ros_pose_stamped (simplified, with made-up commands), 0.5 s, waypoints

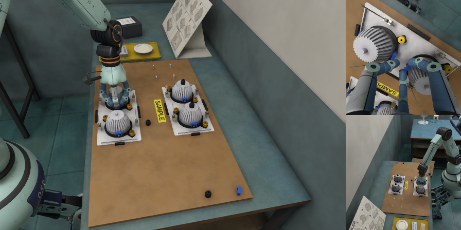R 299 216 61, -1 -18 -98, 2 98 -18, 22, tips 0 -18 146, 18 10 146, -17 9 146. Base. Camera 332 -469 637, 18 70 -69, 98 -21 4
pose: {position: {x: 0.2994, y: 0.2161, z: 0.0605}, orientation: {x: -0.012, y: -0.996, z: 0.089, w: 0.002}}
gripper: {position: 0.0220}
thumb: {thumb_x: 0.0000, thumb_y: -0.0178, thumb_z: 0.1457}
index: {index_x: 0.0180, index_y: 0.0099, index_z: 0.1459}
middle: {middle_x: -0.0167, middle_y: 0.0086, middle_z: 0.1463}
base: {forward: 0.0000, left: 0.0000, turn_left: 0.000}

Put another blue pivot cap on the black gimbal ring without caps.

pose: {position: {x: 0.3000, y: 0.2171, z: 0.0572}, orientation: {x: 0.001, y: -0.996, z: 0.088, w: 0.000}}
gripper: {position: 0.0198}
index: {index_x: 0.0172, index_y: 0.0099, index_z: 0.1462}
middle: {middle_x: -0.0150, middle_y: 0.0089, middle_z: 0.1449}
